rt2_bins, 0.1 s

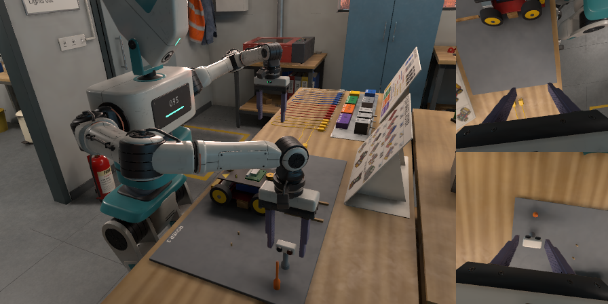R 576 -198 80, 0 0 -100, -100 1 0, 69. L 340 380 176, 0 0 -100, -100 1 0, 84. Base. Camera 732 -789 658, -41 79 -46, 90 43 -5

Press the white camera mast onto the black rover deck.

0 128 128 128 128 128 128 187 128 128 128 128 128 128 87 128 128 128
